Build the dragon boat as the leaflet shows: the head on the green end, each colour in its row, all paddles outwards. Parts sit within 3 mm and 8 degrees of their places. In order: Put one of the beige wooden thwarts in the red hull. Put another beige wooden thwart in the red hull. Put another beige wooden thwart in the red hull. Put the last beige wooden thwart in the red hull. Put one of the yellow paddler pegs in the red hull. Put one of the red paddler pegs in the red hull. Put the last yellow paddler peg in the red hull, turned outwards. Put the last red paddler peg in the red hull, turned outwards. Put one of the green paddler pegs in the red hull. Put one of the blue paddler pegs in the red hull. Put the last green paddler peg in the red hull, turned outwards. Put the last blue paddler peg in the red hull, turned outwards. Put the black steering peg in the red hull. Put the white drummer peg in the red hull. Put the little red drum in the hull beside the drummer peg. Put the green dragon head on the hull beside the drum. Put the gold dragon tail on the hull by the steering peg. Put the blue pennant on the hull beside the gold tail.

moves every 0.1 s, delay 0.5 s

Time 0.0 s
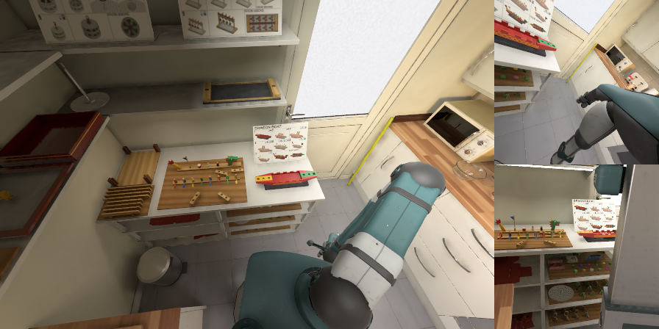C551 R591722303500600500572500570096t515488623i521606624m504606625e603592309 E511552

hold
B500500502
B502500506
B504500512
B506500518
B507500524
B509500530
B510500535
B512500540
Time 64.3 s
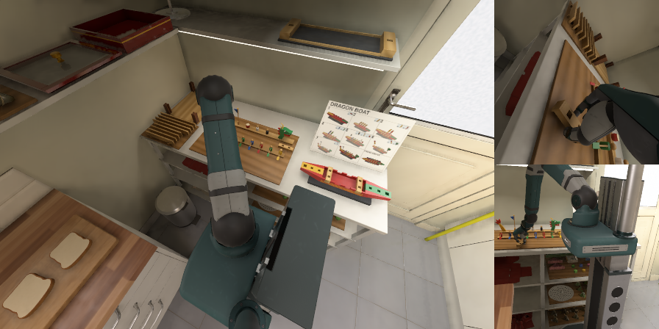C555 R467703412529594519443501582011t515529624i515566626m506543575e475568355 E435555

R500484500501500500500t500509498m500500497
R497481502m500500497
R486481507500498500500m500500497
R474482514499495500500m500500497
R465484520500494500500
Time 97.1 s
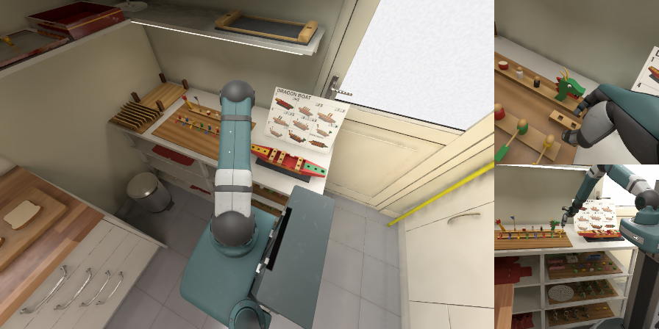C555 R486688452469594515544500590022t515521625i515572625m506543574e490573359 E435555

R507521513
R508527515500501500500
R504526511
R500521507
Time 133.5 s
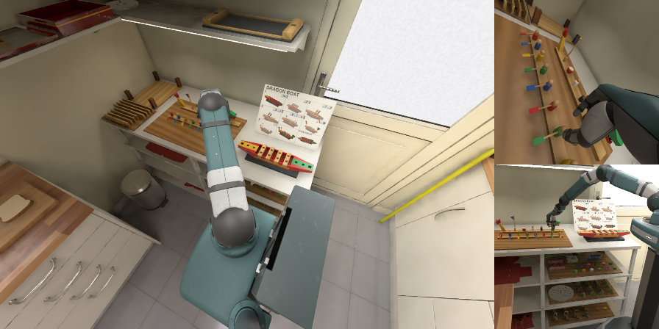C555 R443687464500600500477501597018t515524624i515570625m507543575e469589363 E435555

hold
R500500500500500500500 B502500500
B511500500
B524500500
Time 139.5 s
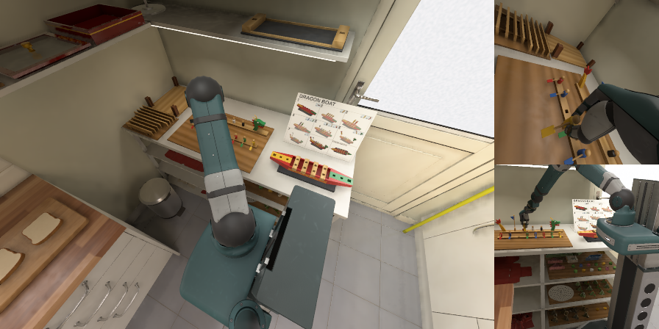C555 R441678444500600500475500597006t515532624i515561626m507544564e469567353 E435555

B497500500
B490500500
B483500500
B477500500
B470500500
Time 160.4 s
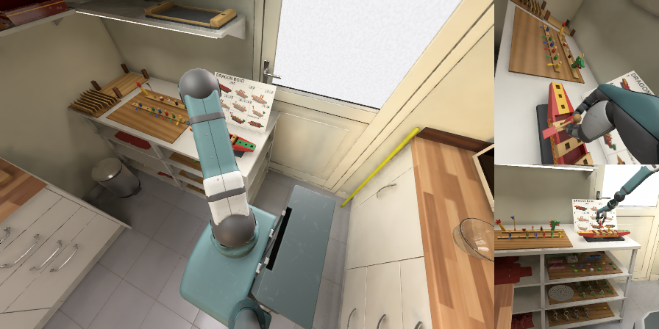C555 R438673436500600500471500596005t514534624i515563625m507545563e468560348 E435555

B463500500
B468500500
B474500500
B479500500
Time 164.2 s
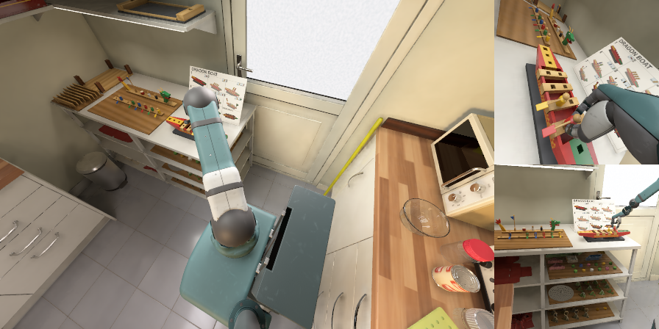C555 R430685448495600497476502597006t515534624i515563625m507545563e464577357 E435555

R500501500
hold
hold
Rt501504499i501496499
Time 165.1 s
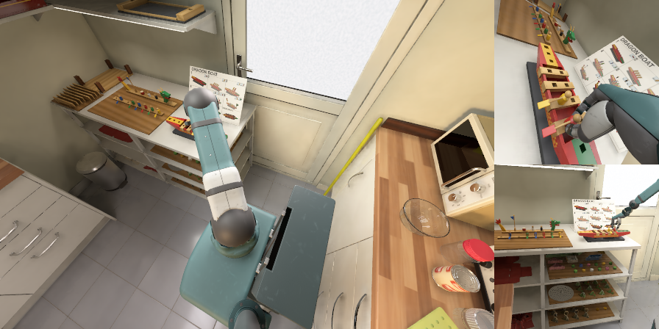C555 R430687448495600497476502597006t515533624i515563625m507545563e464578358 E435555

Rt500497500m500499505
Rt500497500m500500506
R500496500m500499504
R501488500m500500502
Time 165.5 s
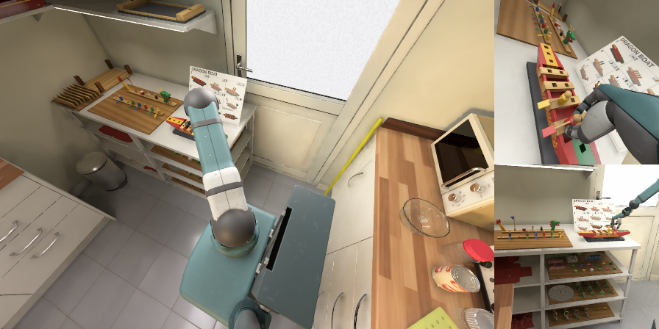C555 R430687448495600497476502597011t515530624i515567625m507545563e464578358 E435555

R503482500500500499500m500500502
R508480498500499499500
R519482495500498497500m499500502
R534486491500496494500m499500502
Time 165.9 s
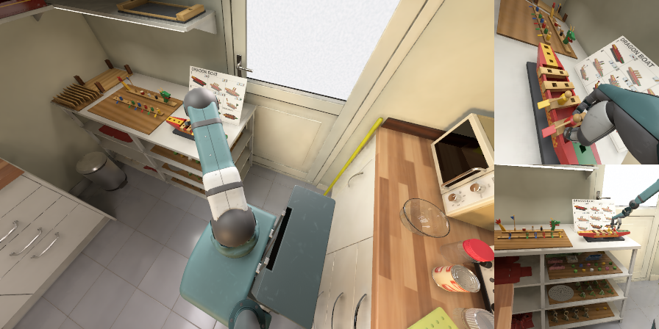C555 R430687448495600497476502597014t515527624i515567625m507545569e464578358 E435555

R545490489500494491500m500500502
R549493487500494490500m500500502
R551495486500494490500m500500502
R552496486500494490500
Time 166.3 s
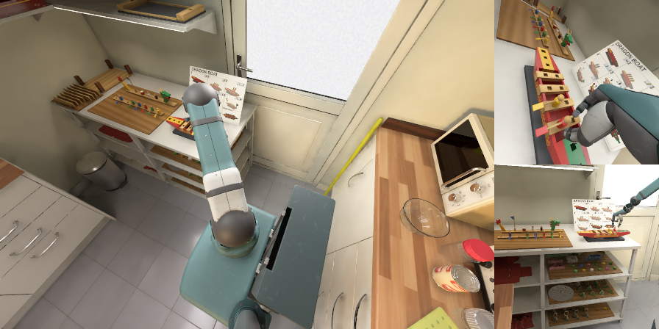C555 R434679447498600497475502597015t515526624i515567625m507544571e466571355 E435555

R551496487499495491500
R550497488498495491500
R545497489498495492500
R537498491499496494500
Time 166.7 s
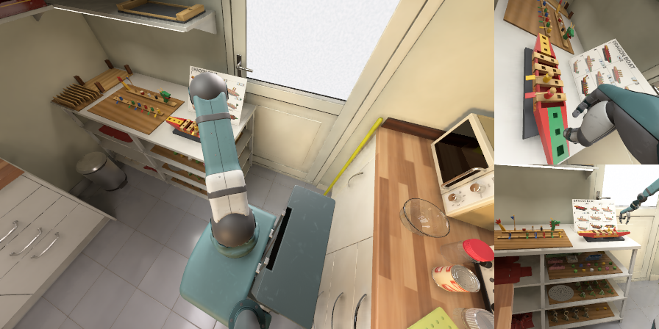C555 R455675441512599499467505594015t515526624i516567625m506544573e475563351 E435555

R527498494499498495500
R518499496499499497500
R511499498
hold
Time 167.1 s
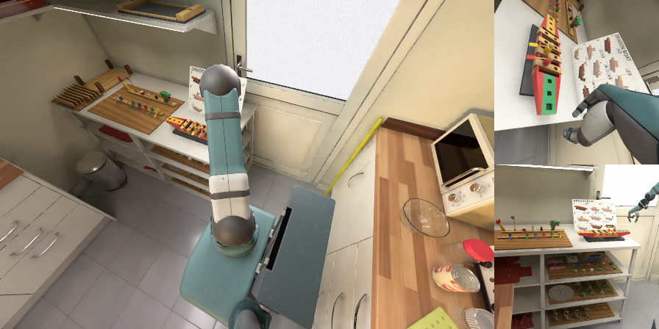C555 R476674436524597499461511591015t515526624i516567625m506544574e482558348 E435555

hold
hold
hold
B503500500
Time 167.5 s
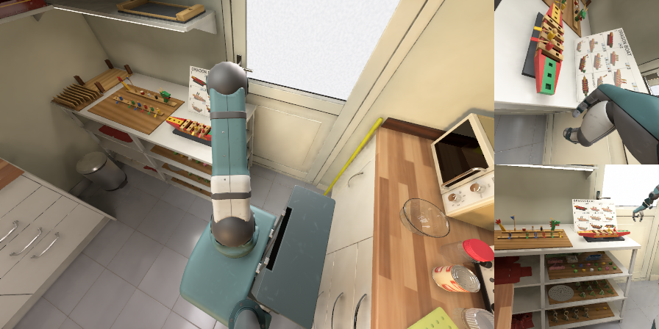C555 R484673434529596499459514590015t515526624i516567625m506544574e486556347 E435555

B508500500
B515500500
B521500500
B528500500
B533500500
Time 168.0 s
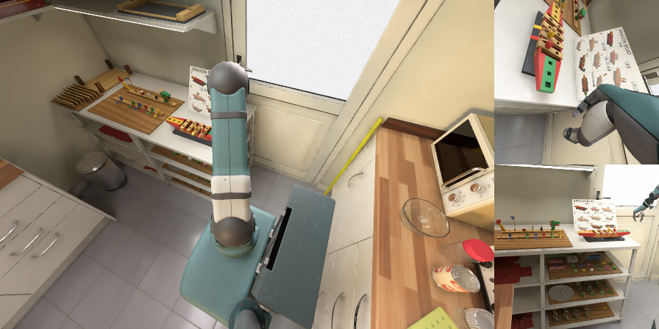C555 R484673434529596498459514590015t515526624i516567625m506544574e486556347 E435555

B538500501
B544500501
B549500501
B553500500
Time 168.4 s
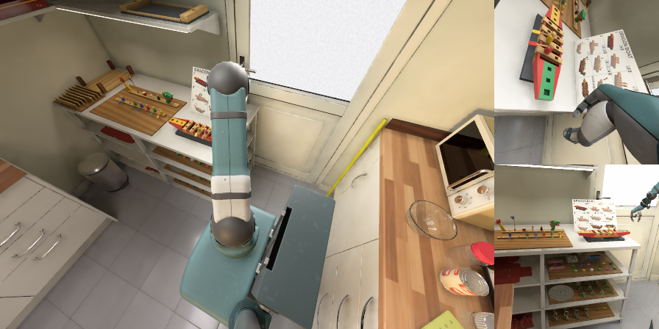C555 R484673434529596498459514590015t515526624i516567625m506544574e486556347 E435555

B557500501
B561500501
B565500501
B568500500
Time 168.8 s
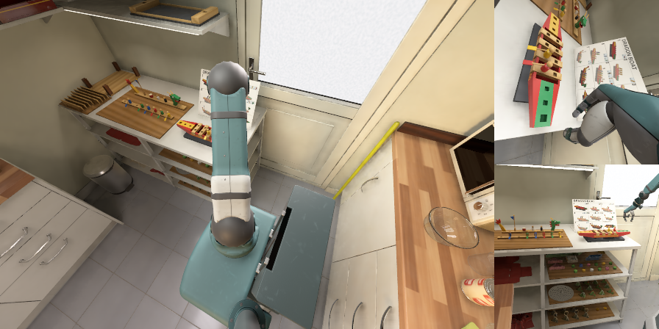C555 R484673434529596498459514590015t515526624i516567625m506544574e486556347 E435555

B569500500
B571500501
B572500501
B574500501
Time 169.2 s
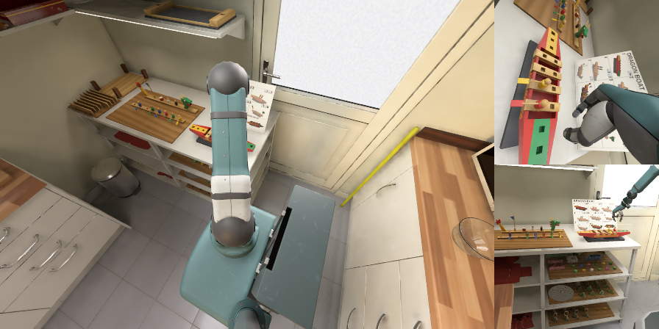C555 R484673434529596498459514590015t515526624i516567625m506544574e486556347 E435555

B573500501
B573500501
B572500501
B570500501
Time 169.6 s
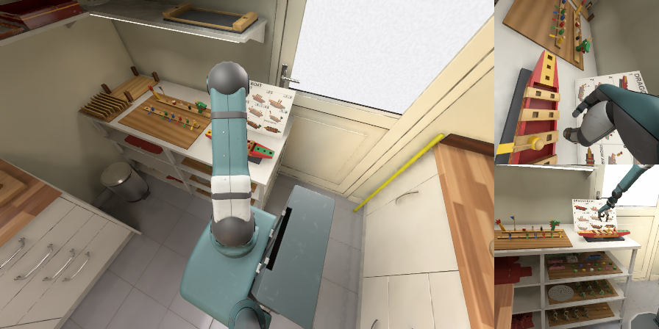C555 R484673434529596498459514590015t515526624i516567625m506544574e486556347 E435555

B569500500
B566500500
B563500501
B559500501
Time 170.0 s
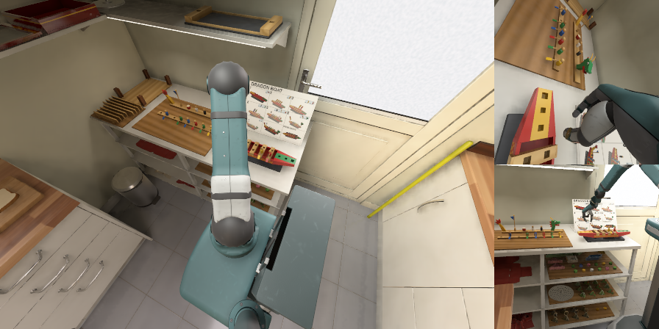C555 R485673434529596498459514590015t515526624i516567625m506544574e486556347 E435555

B555500501
B551500500
B547500500
B542500500
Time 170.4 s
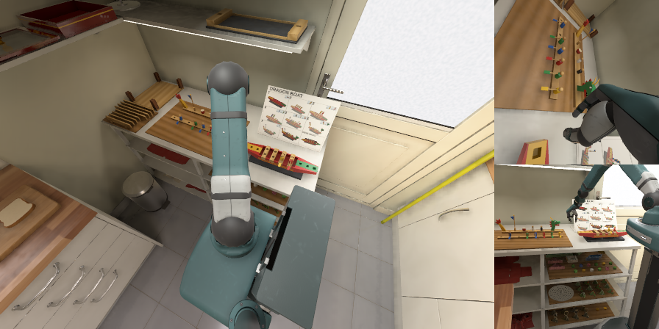C555 R485673434529596498459514590015t515526624i516567625m506544574e486556347 E435555

B536500501
B530500501
B525500500
B519500500
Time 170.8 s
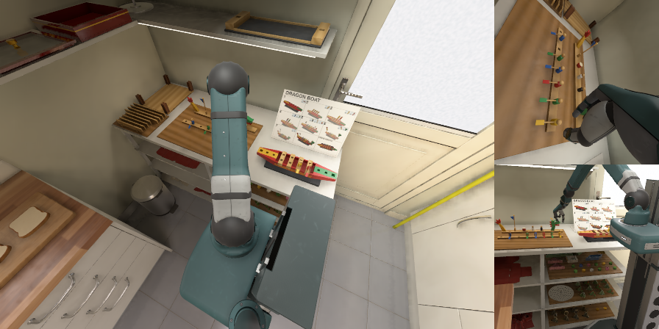C555 R485673434529596498459514590015t515526624i516567625m506544574e486556347 E435555

B513500500
B506500500
hold
hold
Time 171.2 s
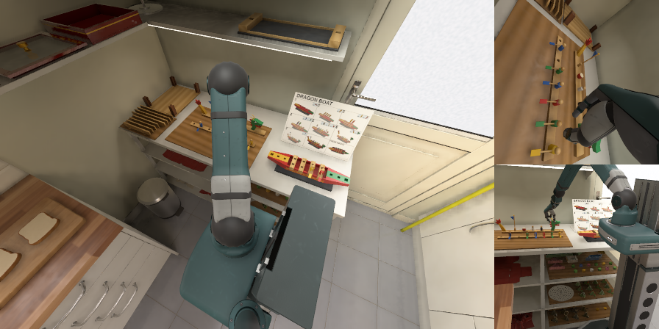C555 R485673434529596498459514590015t515526624i516567625m506544574e486556347 E435555

hold
hold
R506503500500501500500t501497500i500503500
R514507499500503500500
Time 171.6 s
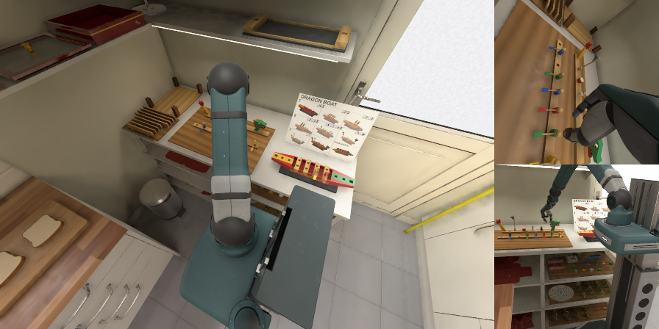C555 R485673434529596498459514590015t515526624i516567625m506544574e486556347 E435555

R525513498500505500500t500498500
R533518497500506500500m500499501
R535520498500507500500
R531519498500506500500
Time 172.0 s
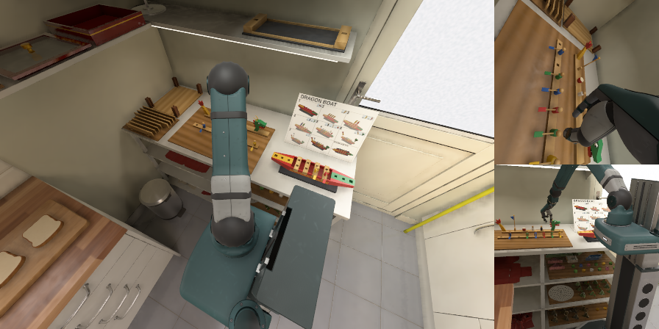C555 R486674434529596498460514590015t515526624i516568625m506544574e487556347 E435555

R523517498500504500500
R516515498500503500500
R510512499
R505509499
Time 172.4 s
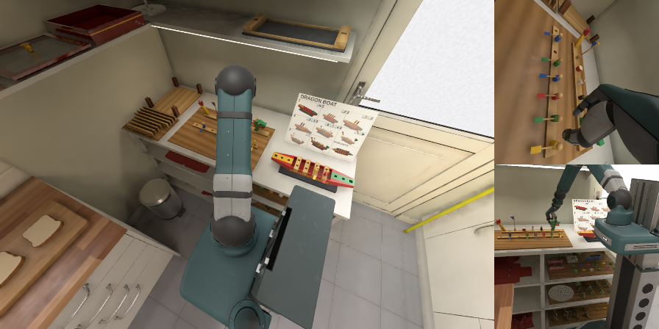C555 R498681433528596495468514594018t515524624i516570625m506543575e492560350 E435555

hold
hold
hold
R502508499
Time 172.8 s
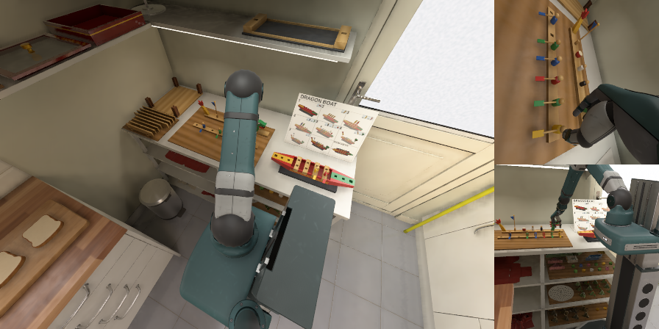C555 R505687432528596494472514595018t515524624i516570625m506543575e495564353 E435555

R504516498500501500500
R505521498
R506521499501501500500
R505517499
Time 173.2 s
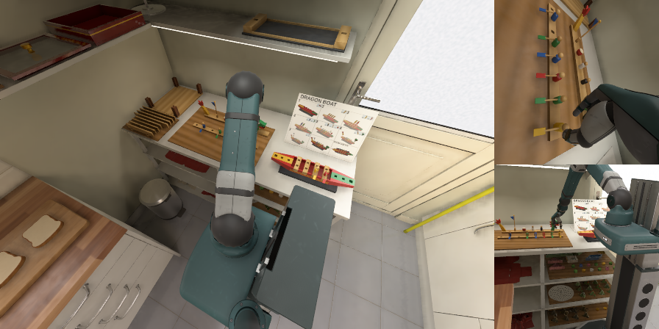C555 R506688432528596494472514595018t515524624i516570625m506543575e496565353 E435555

R503511499
R501505499500500500500
hold
hold
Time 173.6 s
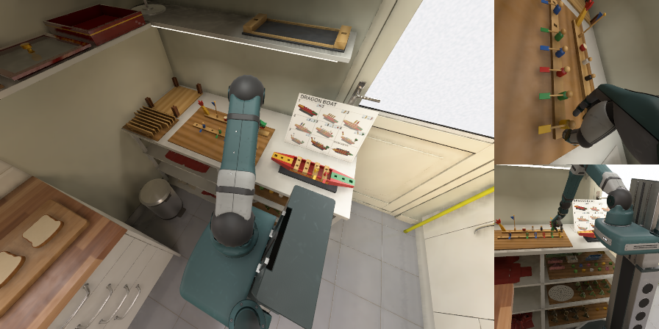C555 R508697431528596494474514596018t515524624i516570625m506543575e497570357 E435555

hold
hold
R500499501500501500500t500505500i499496500
R500499501500501501500
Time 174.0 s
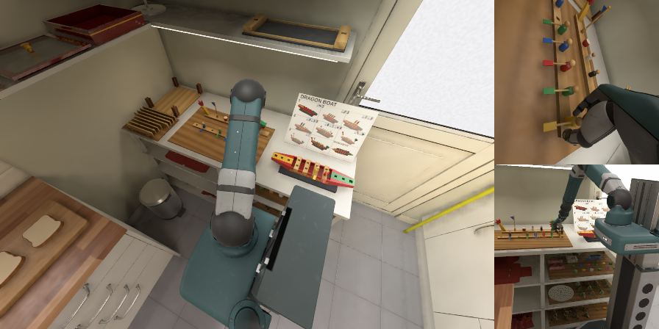C555 R508700431528596494474514596018t515524624i516570625m506543575e498572358 E435555

Ri500495500
Rt500504500i500495500
Rt500504500i500495500
Ri500495500
Rt500504500
Rt500502499i501496499m500500499
R501499500t500506498i501493497m500500497
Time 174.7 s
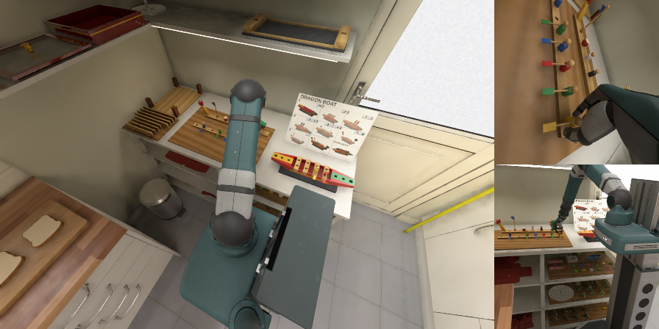C555 R508699431528596494475514596011t515528624i515566625m506543574e498572358 E435555

R501495500t500507498i501492497
R500489500t501508498i501492498m500500497
R500484499499502501500m500500497
R500482498498505503500m500500497
